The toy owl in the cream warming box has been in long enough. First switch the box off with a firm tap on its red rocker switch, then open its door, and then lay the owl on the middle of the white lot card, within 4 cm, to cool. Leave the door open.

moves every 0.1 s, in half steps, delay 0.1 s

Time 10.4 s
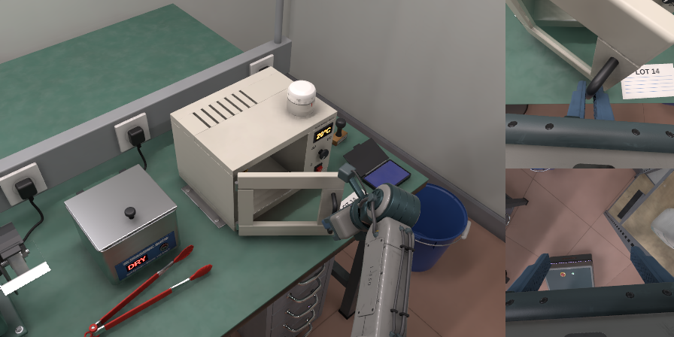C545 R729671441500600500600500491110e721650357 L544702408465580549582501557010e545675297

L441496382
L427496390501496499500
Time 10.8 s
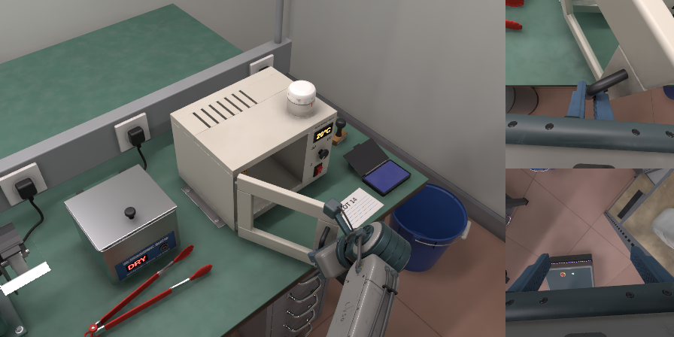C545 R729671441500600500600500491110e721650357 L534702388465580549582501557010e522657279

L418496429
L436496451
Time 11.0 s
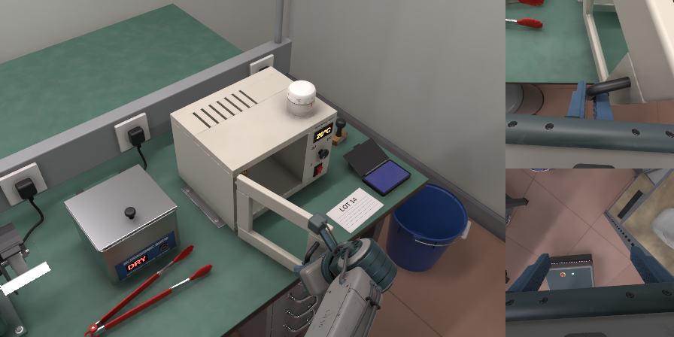C545 R729671441500600500600500491110e721650357 L527702381464579549581501558010e510641275

L457496467500496497515
L481496483501496499511
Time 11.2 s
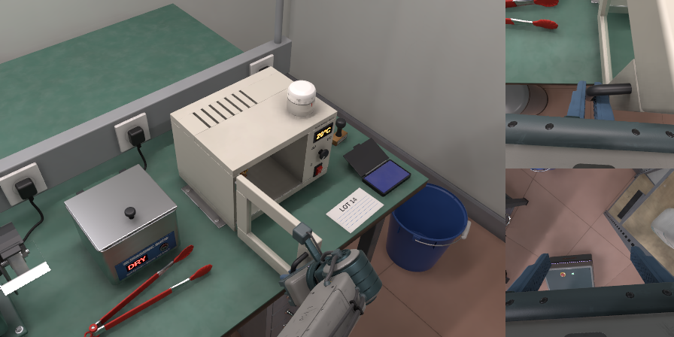C545 R729671441500600500600500491110e721650357 L521702377464579549581501559010e501625277

hold
hold
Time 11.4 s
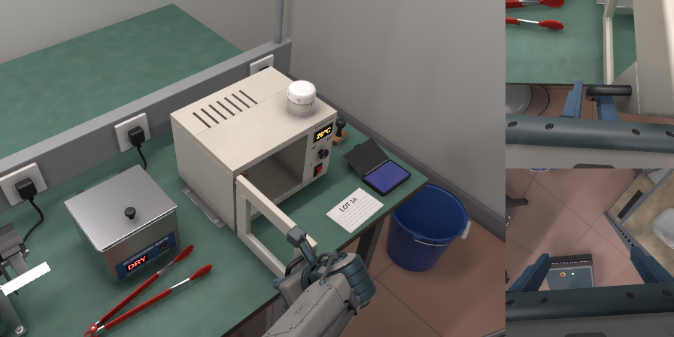C545 R729671441500600500600500491110e721650357 L519702376463579549580501559024e498618279

hold
hold
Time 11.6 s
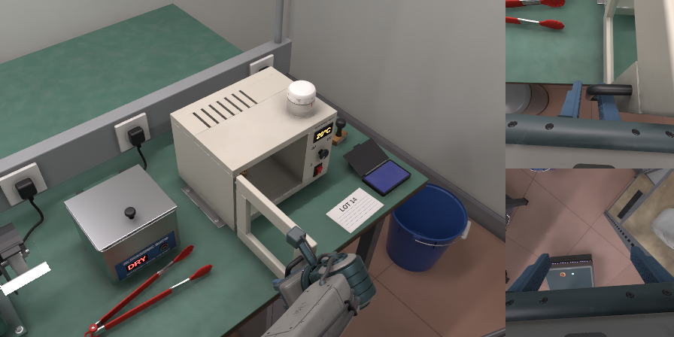C545 R729671441500600500600500491110e721650357 L519701376463579549580500560021e497617279

hold
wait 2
L500496497
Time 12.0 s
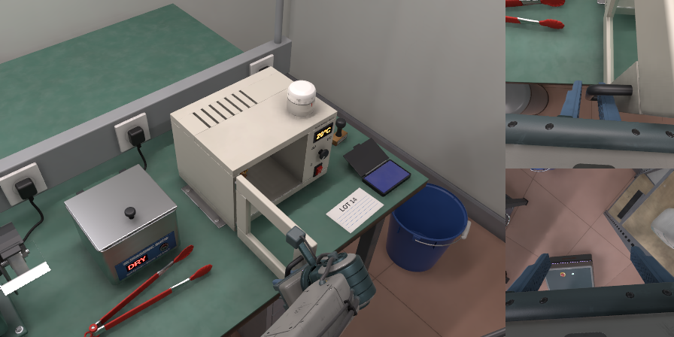C545 R729671441500600500600500491110e721650357 L519702376463579549580500560021e497617279

hold
L504496490
L513496479
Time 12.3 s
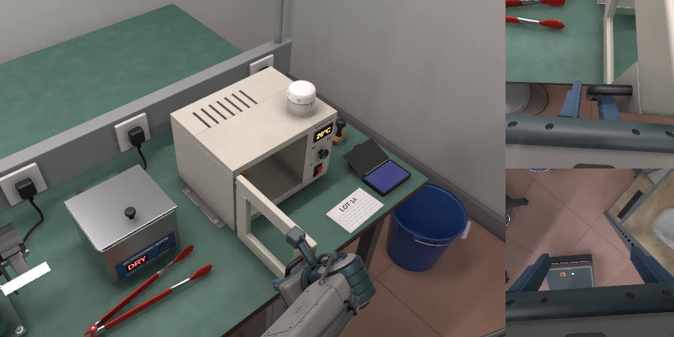C545 R729671441500600500600500491110e721650357 L519702376463579549580500560021e497617279

L528496462
L542496448501498501500
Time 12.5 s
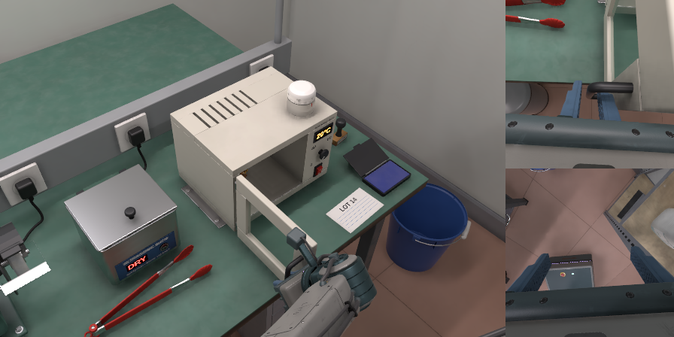C545 R729671441500600500600500491110e721650357 L520702374464579549580500560021e497616279

L556498452503496503500
L567498472506494506500
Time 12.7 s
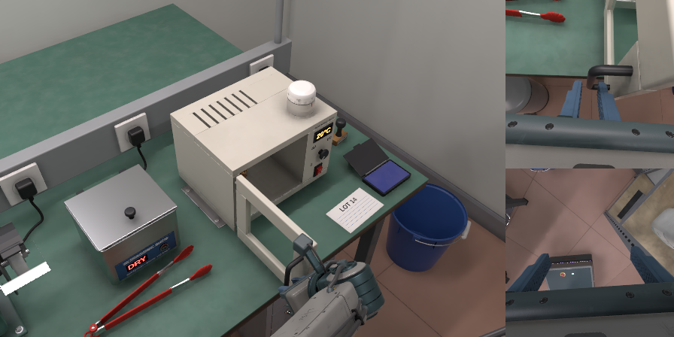C545 R729671441500600500600500491110e721650357 L523702371463579549580500560021e497616278

L576500499507492507500
L583502528507490507500
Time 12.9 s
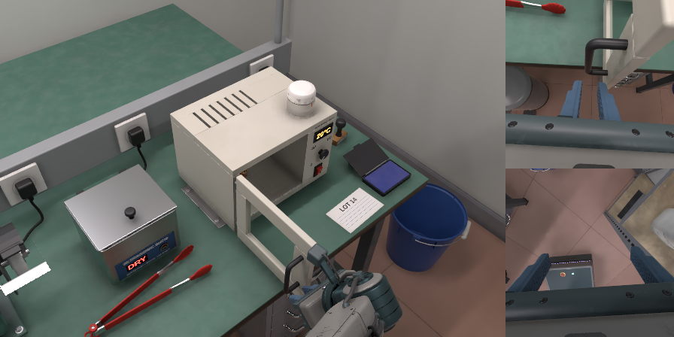C545 R729671441500600500600500491110e721650357 L528702367461578549579500561021e502625271

L584504552507490507505
L569506578508490509500
